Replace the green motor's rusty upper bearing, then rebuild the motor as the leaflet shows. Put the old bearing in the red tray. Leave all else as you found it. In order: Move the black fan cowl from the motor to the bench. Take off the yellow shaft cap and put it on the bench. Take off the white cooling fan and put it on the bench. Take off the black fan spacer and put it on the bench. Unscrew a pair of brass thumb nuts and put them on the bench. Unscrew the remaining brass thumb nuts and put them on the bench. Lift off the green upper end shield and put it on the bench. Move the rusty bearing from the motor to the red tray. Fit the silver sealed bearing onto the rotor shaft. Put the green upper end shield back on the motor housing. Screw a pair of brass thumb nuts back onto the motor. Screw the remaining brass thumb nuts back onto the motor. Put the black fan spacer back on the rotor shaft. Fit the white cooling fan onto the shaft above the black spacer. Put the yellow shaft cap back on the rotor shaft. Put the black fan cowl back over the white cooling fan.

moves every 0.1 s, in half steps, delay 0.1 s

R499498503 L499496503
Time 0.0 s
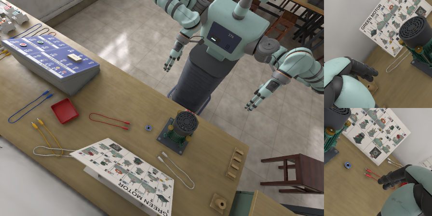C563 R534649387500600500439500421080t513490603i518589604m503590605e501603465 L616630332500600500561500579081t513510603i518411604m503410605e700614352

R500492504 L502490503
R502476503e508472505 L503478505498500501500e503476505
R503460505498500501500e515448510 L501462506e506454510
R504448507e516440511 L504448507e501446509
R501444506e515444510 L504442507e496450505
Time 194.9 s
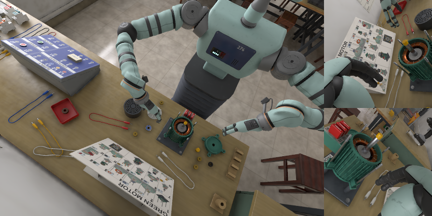C563 R510670323501600501580500440077t513495605i520584606m506584605e477628407 L593642299500600501597500524055t513494604i520428605m506427605e690600301

R502596503
R502594503
R501592502
R501584502
R501572502
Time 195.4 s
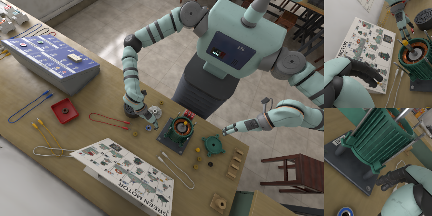C563 R511697324501600501580500440077t513495605i520584606m506584605e483643407 L593642299500600501597500524055t513494604i520428605m506427605e690600301

R501554502
R501536502
R501516502
R499502503498500501500
hold
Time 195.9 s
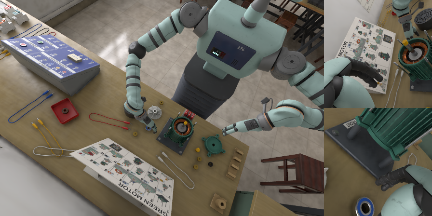C563 R511711324501600501580500440077t513495605i520584606m506584605e488650406 L593642299500600501597500524055t513494604i520428605m506427605e690600301

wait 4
R500498500
hold
hold
R501496502
hold
R501504502t500506500i500496500m500495500
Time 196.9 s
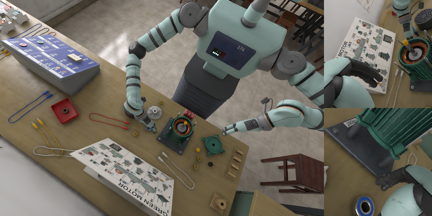C563 R511711323500600500580500440077t513495605i520584606m506584605e488650406 L593642299500600501597500524055t513494604i520428605m506427605e690600301

R503518501t500511500i500491500m500489500
R503522501t500511500i500490499m500488500
R503514501t500510500i500491499m500488500
R501506502t500511500i500490500m500488500
Rt500511500i500488500m500488500
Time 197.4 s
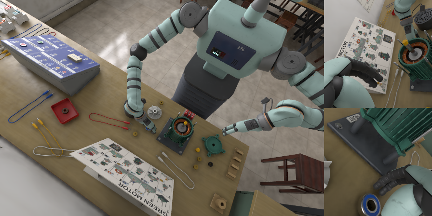C563 R511716323500600500580500440053t513506605i520573605m505572605e490652405 L593642299500600501597500524055t513494604i520428605m506427605e690600300

R501498502t500510500i500488500m500495500
Rt500504500i500495500m500495500
Rt500503500i500496500m500496500
Rt500502499i500498499m500498499
Rt500506498i499496499m500498499
Rt501509498i499495499m500497499
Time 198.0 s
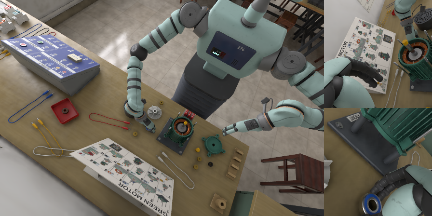C563 R511716323500600500580500440030t513517605i520560605m505560605e490652405 L593642299500600501597500524055t513494604i520428605m506427605e690600300

hold
Rt501509498i499494499m500496499
R501492502
R501480502
R501464502500504500500t500509499
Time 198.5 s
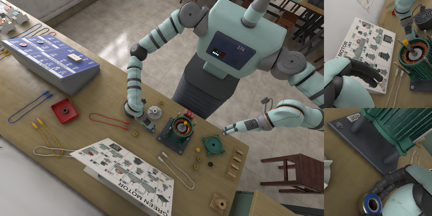C563 R511716323500600500580500440029t513518604i520560605m505560605e490652405 L593642299500600501597500524055t513494604i520428605m506427605e690600300

R501450502500508500500
R503436501500514500500
R503422501500518500500
R509412499500520500500
R513404499500522500500
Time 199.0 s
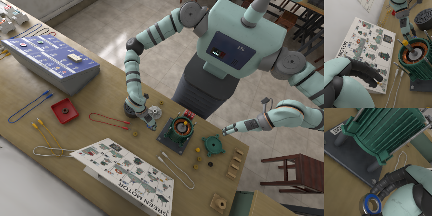C563 R511701323500600500574500432029t512518604i520560605m505560605e484645408 L593642299500600501597500524055t513494604i520428605m506427605e690600301

R520400498500524500500
R528402497499524498500
R538406493501524497500
R549412492502524499500
R559420490500524500500
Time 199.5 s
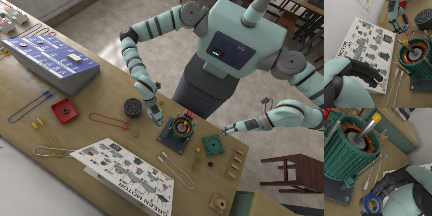C563 R518675322500600500556500417029t512518604i520560605m505560605e478632408 L593642299500600501597500524055t513494604i520428605m506427605e690600301

R571430485499524498500
R580446485501522497500
R584464484502522499500
R580478485500520500500
R567488487499516498500
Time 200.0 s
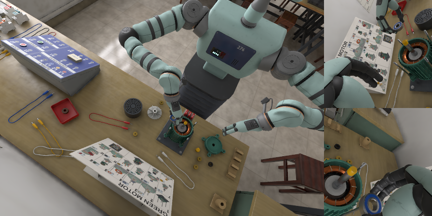C563 R538659317500600501536501407029t512518604i520560605m505560605e481624393 L593642299500600501597500524055t513494604i520428605m506427605e690600300

R553494491499514498500
R541496494499510498500
R525496499500506500500
R510496501
hold
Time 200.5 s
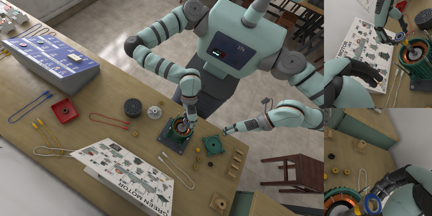C563 R552657314500600500525500403029t512518604i520560605m505560605e487623382 L593642299500600501597500524055t513494604i520428605m506427605e690600300

hold
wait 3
R498498504
hold
hold
Rt502509498
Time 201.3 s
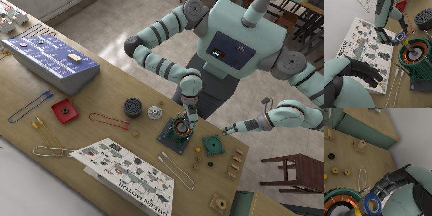C563 R552657314500600500525500403029t512518604i520560605m505560605e487623382 L593642299500600501597500524055t513494604i520428605m506427605e690600301

hold
R500502504
R500510504
R500514504
R500510504
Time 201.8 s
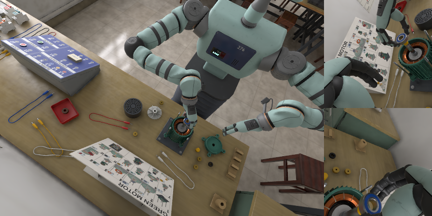C563 R552659314500600500525500403029t513518604i520560605m505560605e487624382 L593642299500600501597500524055t513494604i520428605m506427605e690600301

R500506504
R499506503
R499506503
R499504503
R499502503
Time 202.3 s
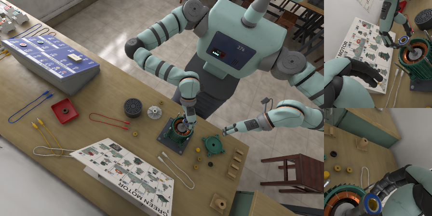C563 R552662315500600500525500403029t513518604i520560605m505560605e487626383 L593642299500600501597500524055t513494604i520428605m506427605e690600301

hold
hold
Rt500509498i500494499
hold
R501502502
R501512502
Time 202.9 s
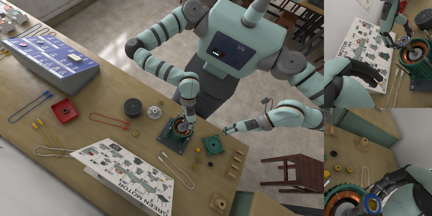C563 R551663315500600500525500403029t513518604i520559605m505560605e487626383 L593642299500600501597500524055t513494604i520428605m506427605e690600301

R500518504
R500520504
R499520503
R499520503
R500520504
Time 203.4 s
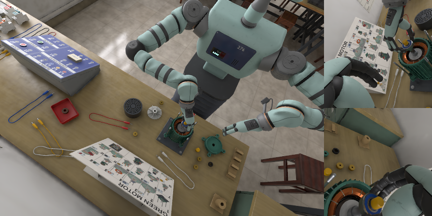C563 R551668315500600500525500403028t513518604i521559605m506560605e488630384 L593642299500600501597500524055t513494604i520428605m506427605e690600301

R501520502
R501520502
R499520503
R499516503
R499510503
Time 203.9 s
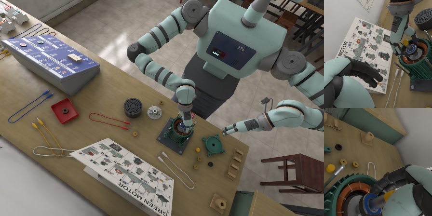C563 R552675315500600501525501403028t513518604i521559605m506560605e489634385 L593642299500600501597500524055t513494604i520428605m506427605e690600301

R500506504
hold
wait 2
Rt501504500i499497500m500498500 Lt500504500i500496500m500496500
Rt500499500i500499500m500499500
Ri500501500m500501500
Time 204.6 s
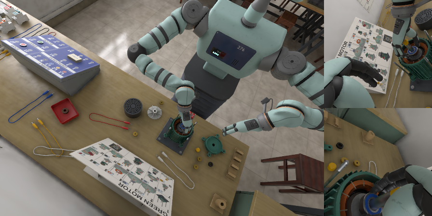C563 R552676315500600500525500403029t513517604i520560606m506560605e489636386 L593642299500600501597500524058t513496605i520426605m506425605e690600300

R501496502t500499500i500502500m500502500
R501484502t500498500i500503500m500503500 L499488503
R499468503t500497500i500503500m500503500 L501480502
R499452503t500492500i500509500m500508500 L508480493500504500500
R499438503t500487500i500513500m500513500 L513486483500508500500
R504436502i500512500m500512500e494468487 L518506472500512500500
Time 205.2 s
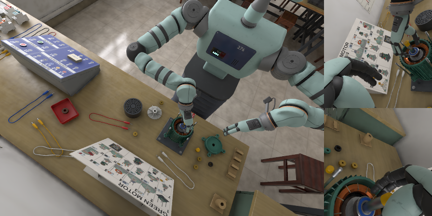C563 R552670315500600500525500403039t512513604i521565606m506565605e488632385 L594639298500600501597500523062t513498605i520424605m506423605e690599301

R513442502500498500500 L520528467500518500500
R543464502500490500500 L517550474500520500500
R576488503500482500500i499501500 L511566484498522501500
R596502505500478500500 L508572490497522499500
R604506505500476500500 L506572494499522498500
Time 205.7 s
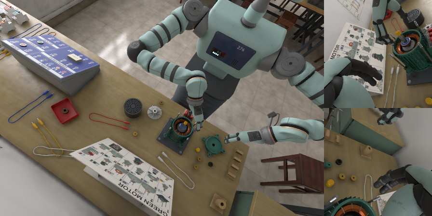C563 R561659315500600500532500405062t512502604i520577606m506577605e492626377 L598650291500600501600500506062t513498605i520424605m506423605e694604303

R604512505499474498500 L505574497500522500500
R601520504499474498500 L503574498498522501500
R597528506499476498500 L500572500498522501500
R595538506499476498500 L501572502499522498500
R587550505499476498500 L503572501499522498500
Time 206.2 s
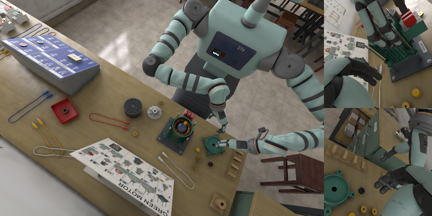C563 R590665315499600500553501415062t512502604i520577606m506577605e509630364 L600671289500600501599501484062t513498605i520424605m506423605e692617302

R580562505499476498500 L500572500498522501500
R570574504499474498500 L498572501498522501500
R559582504497474499500 L501572502499522498500
R544590504499476498500 L501570502499522498500
R531596505499476498500 L499564503498520501500
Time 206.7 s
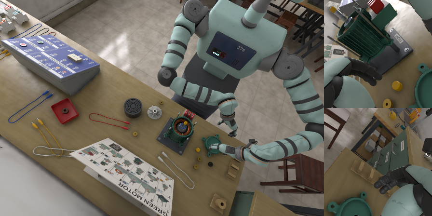C563 R611684316499600500572501431062t512502604i520577606m506577605e526641361 L600693289500600501593500463062t513498605i520424605m506423605e686631303

R518590503499478498500 L499554503498516501500
R511580503499482498500 L499546503497514499500
R504562502497486499500e518512506 L499534503497510499500
R499542503497490499500e510496497 L499522503500506500500
R499520503499494498500e506492494 L499510503500504500500
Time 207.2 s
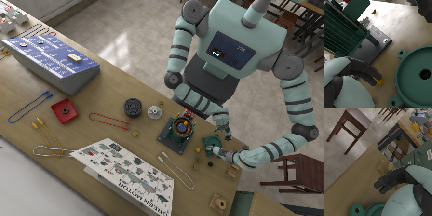C563 R617707316500600500584500446062t512502604i520577606m506577605e534649364 L600708288500600500586500449062t513498605i520424605m506423605e681641304

Re503498498
hold
hold
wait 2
L498496504
hold
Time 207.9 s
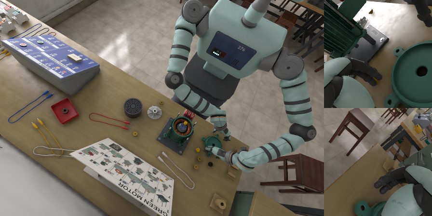C563 R617710316500600500585500448062t512502604i520577606m506577605e535648363 L600710288500600500585500448062t513498605i520424605m506423605e680642305

hold
hold
R498512501t500506500i500496500m500494500 L498512501t500494500i500507500m499506500
R497526502t500512500i500491500m500489500 L498526501t500489500i500512500m499511500
R498524504t500513500i500490500m500488500 L498524501t500488500i500513500m500512500
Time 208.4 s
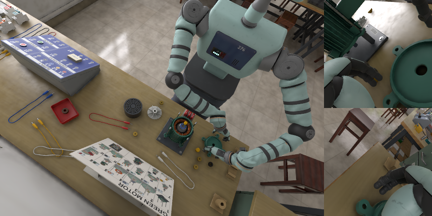C563 R617712316500600500585500448056t512505604i520575606m506574605e535648363 L600712288500600500585500448056t513495605i520428605m505427605e679643305

R499512503t500512500i500490500m500488500 L499514503t500489500i499512500m500512500
R498504501t500510500i500489500m500488500 L501504502t500490500i499512500m500512500
Rt500509500i500488500m500488500 Lt499490500i500512500m500512500
Rt500510500i500488500m500495500 Lt499490500i500505500m500505500
Rt500506500i500493500m500494500 Lt500496500i500504500m500505500
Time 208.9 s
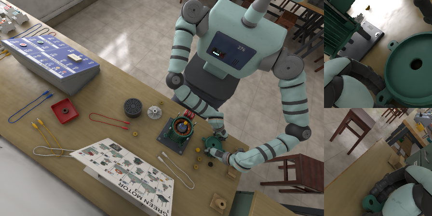C563 R616715316500600500585500448022t512521605i520557606m506555606e537650365 L600715288500600500585500448021t513479605i520447605m505445605e678645306

Ri500495500 Lt500496500i499500500m500503500
Rt501502499i500495499m500498499 Lt501495498i500504499m500503499
Rt501510497i499493498m499496498 Lt501490497i499506498m500504498
Rt502517494i498490496m499493496 Lt501488496i499507498m500505497
Rt502519493i498490496m499492496
R499494503t502512497i499493498m500495498 Lt500488497i499508498m500506498
R499488503t502511497i499493498 L499488503
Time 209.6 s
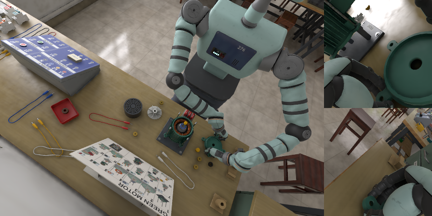C563 R616716316500600500585500448013t512526604i520552606m505552605e537650365 L600715288500600500585500448014t513475604i520448605m505448605e678645306

R499480503 L499480503m499507498
R499470503 L499470503t500485495i499508497m499507497
R499462503 L499462503t500483494i499509497m499508497
R499454503 L499454503t501482493m500508496
R499448503t503514496i499491497m499494498 L499448503i498510497
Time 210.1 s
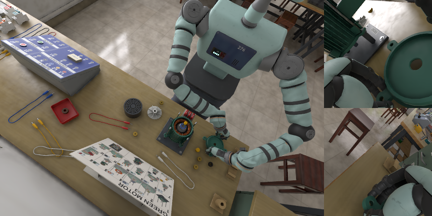C563 R617710316500600500585500448013t512526604i520552606m506552605e535648363 L600710288500600500585500448014t513475604i520449605m505449605e679642305

R499440503t503515495m499493497 L499440503t500483494
R499436503t503517494i498490496 L499436503
R499434503m500492497 L499434503
R499434503 L499432503
R498432504 L498432504
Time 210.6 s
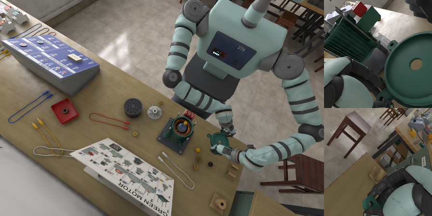C563 R617694316500600500585500448013t512526604i520552605m505552605e531640360 L600694288500600500586500448013t513475604i520449606m505449605e683633302

R493434504 L493434504
R489434505 L489434505500500500500
R487434506 L485436507
R484436508 L481436507
R477438509501498502500 L478438506
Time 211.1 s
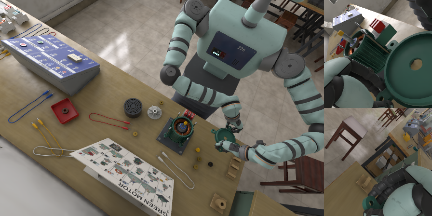C563 R615676316500600499585499448013t512526604i520552605m505552605e526630356 L598676289500600500586500448013t513475604i520449606m505449605e684624299

R467442511501494502500 L474442507500494500500
R460448515500488500500 L472446508500488500500
R452454517500482500500 L469454507500482500500
R443460518502478499500 L465460507500478500500
R437470519502476499500 L461468509500476500500
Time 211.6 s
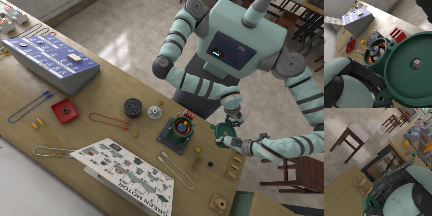C563 R605662319500600499590500456013t512526604i520552605m505552605e516621357 L590662290500600500590500456013t513475604i520449606m505449605e680618296

R433476520501474502500 L460476510500476500500
R430484519501474502500 L458484511500476500500
R429490517500474500500 L458488511498476501500
R429494517500474500500 L456492513498476501500
R429498517503476501500 L455496515500476500500t499483494i499510496
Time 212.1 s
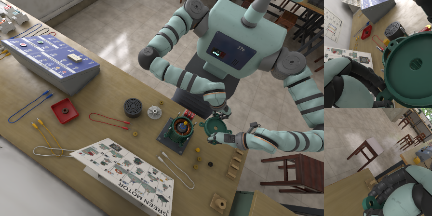C563 R586656323500600499598499479013t512526604i520552605m505552605e502619366 L579657292500600500598500479013t513475604i520449606m505449605e673615293

R429498517503476501500 L457496514500476500500
R428498516501476502500 L457496514498474501500
R428498516501476502500 L457496517498474501500
R428500516501474502500 L457496517498476501500
R433498513501476502500 L460496515498478501500
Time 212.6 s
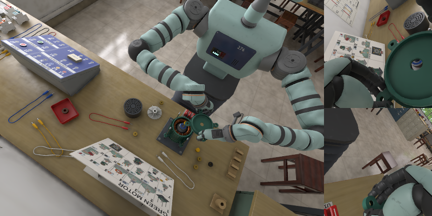C563 R566656327500600500600500503013t512526604i520552605m505552605e492620375 L566657295500600500600500503013t513475604i520449605m505449605e663615290

R439498511501480502500 L464498515500480500500
R450498509500484500500 L471496513500484500500
R460498508500486500500 L477496512500486500500
R469496507501490502500 L483496510498490501500
R480496505501492502500 L488496507498494501500
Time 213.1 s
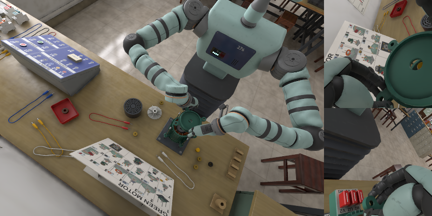C563 R550657330501600500598499521013t512526604i520552605m505552605e487619381 L557657298501600500598499522013t513475604i520449605m505449605e652616289

R490496503 L496496505
L501496502500500500500
hold
R501498502 L502496503
L502498503
R501504502 L501504502
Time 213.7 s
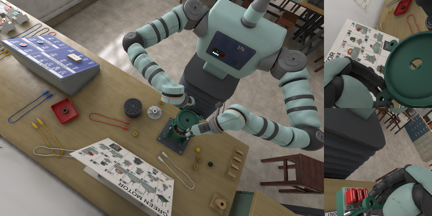C563 R547657330500600500597500525013t512526604i520552605m505552605e486618382 L555657299500600500597500525013t513475604i520449605m505449605e650616289

R501510502 L501510502
R501512502 L501512502
R501512502 L501512502
R501512502 L501512502
R501512502 L502512503
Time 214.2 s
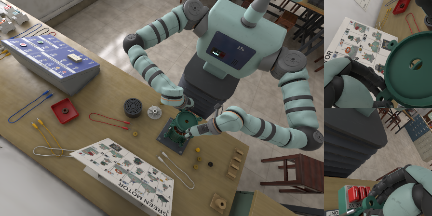C563 R547660330500600500597500525013t512526604i520552605m505552605e486620382 L555660299500600500597500525013t513475604i520449605m505449605e650618289

R501512502 L502512503t498483494m499507497
R502512503 L502512503
R502516503 L501514502
R501518502 L501518502
R501516502 L501516502
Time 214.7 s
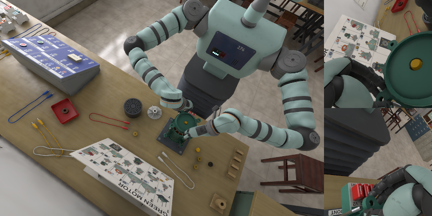C563 R548665330500600500597500525013t512526604i520552605m505552605e487624383 L555665299500600500597500525013t513475604i520449605m505449605e650621290

R499514503 L501514502
R499512503 L502512503
R501512502 L502510503
R501510502 L501512502
R501510502 L501512502
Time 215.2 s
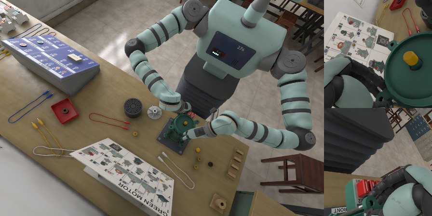C563 R548670330500600500597500525013t512526604i520552605m505552605e488627383 L555670299500600500597500525013t513475604i520449605m505449605e650624290

R501514502 L502512503
R501516502 L502514503
R499514503 L501514502
R499510503 L501512502
R501504502
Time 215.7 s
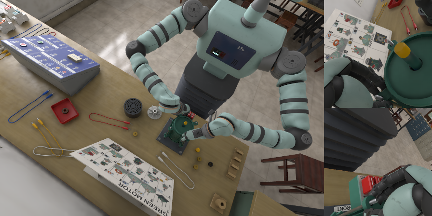C563 R548674330500600500597500525013t512526604i520552605m505552605e488630383 L555674299500600500597500525013t513474604i520449605m505449605e650627291

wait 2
R501500502t502509497i499495498m500496498 L501502502t499492498i499505499m500504499
Rt500499500i500499500m500499500 Lt500499500i500500501m500501500
Ri500501500m500501500 Lt500501500i500499500m500499500
R499498503t500499500i500502500m500502500 L501500502t500501500i500498500m500498500
R499486503t500499500i500502500m500503500 L501492502t500502499i500498499m500498499
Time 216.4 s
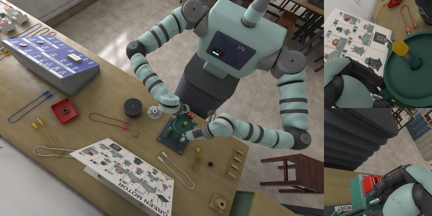C563 R548675330500600500597500525015t512524604i520553605m506552605e489630383 L555675299500600500597500525016t513476604i520448606m505448605e650628291

R501470502t500498500i500503500m500503500 L502480503t500502500i500497500m500497500
R501452502500502500500t501492500i500508500m500509500 L502468503t500509500i500491500m500491500
R496442500500506500500t501487500i500513500m500513500 L503462501t500513500i500486500m500486500
R467454492500518500500t501483500i500517500m500517500 L507462496500502500500t500517500i500483500m501483500
R439472483500528500500t500483500i500517500m500517500 L513470487500504500500t500516500i500483500m501483500
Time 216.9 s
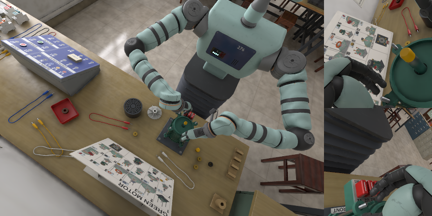C563 R547666330500600500597500523032t512517604i520562606m506562605e487625383 L555670299500600500597500525033t513484604i520439606m505439605e651624290

R424488478500534500500 L525482471500506500500
R420496476500536500500 L536494455500508500500
R417498475500534500500 L543506448500510500500
R419500474498534501500 L547516446500510500500
R421508478498536501500 L544526450500510500500
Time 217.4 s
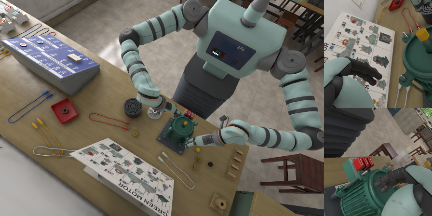C563 R526663323501600500600499491065t512500604i520578606m506579605e481621391 L563667289500600500598500518066t513500604i520422606m506422605e660620290

R421518478501536502500 L540536455500510500500
R427530479501534502500 L534546460500510500500
R432544480498536501500 L529554466500510500500
R440556482498536501500 L524560474500510500500
R450564486499534503500 L520564479499510498500
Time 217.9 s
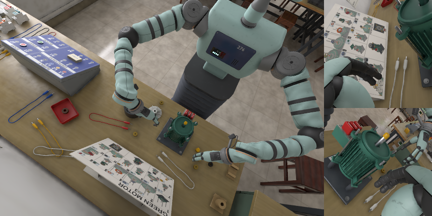C563 R505671317501600501591500458066t512500604i520578606m506579605e479624396 L573679276500600501600500508066t513500604i520422606m506422605e667625293

R461572489499534503500 L517568485497510499500
R471578492498536501500 L511568491498510501500
R479580496497536502500 L508566493500508500500
R486582497497534502500 L507562496500508500500
R492580498498534501500 L503552498498508501500
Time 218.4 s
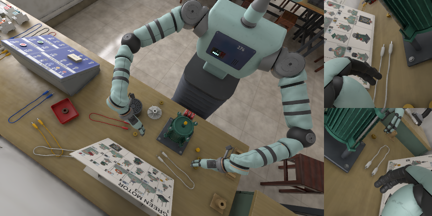C563 R494691313501600500572500430066t512500604i520578606m506579605e482634399 L577698272500600501600500498066t513500604i520422606m506422605e665636296

R497574499499532503500 L503544501497506499500
R500558500499524503500 L503532501499504498500
R503540501498516501500 L501522502500504500500
R504520502498508501500 L501510502
R504504502
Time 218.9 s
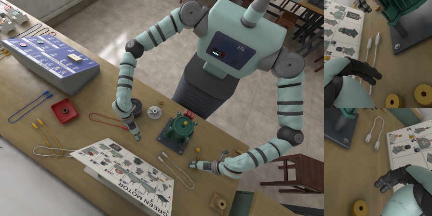C563 R492710313500600500551500414066t512500604i520578606m506579605e486643400 L577710271500600500600500492066t513500604i520422606m506422605e662643299

R504498502500500500500 L501496502
hold
R503498501t500504500i500498500m500497500 L501498502t500496500i500501499m500503500
R502510503t500510500i500493500m500492500 L503510501t500490500i500507499m500509500
R503522505t500513500i500489500m500488500 L503522501t500487500i500511500m500512500
R502520503t500513500i500489500m500488500 L502518499t500487500i500513500m500512500
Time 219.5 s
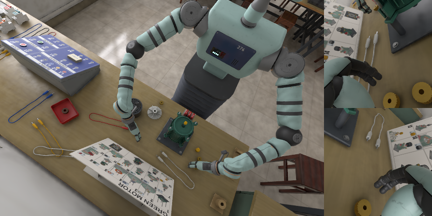C563 R492712313500600500551500414059t512504604i520576606m506576605e487644400 L578712271500600500600500492060t513496604i520424605m506425605e661644299

R499512503t500511500i500489500m500488500 L502510499t500489500i500513500m500512500
R502504503t500510500i500488500m500488500 L501504502t500490500i500512500m500512500
Rt500509500i500488500m500492500 Lt500491500i500510500m500507500
R501496502t500502500i500494500m500494500 Lt500495500i499505500m500505500
Rt500503500i500496500m500496500 Lt500497500i499503500m500503500
